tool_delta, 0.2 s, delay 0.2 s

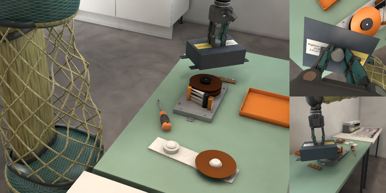R 318 690 1511, 0 100 0, -96 0 -29, 36. Camera 1701, 2 54 84, 100 -3 0

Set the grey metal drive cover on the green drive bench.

R416436541501500550490
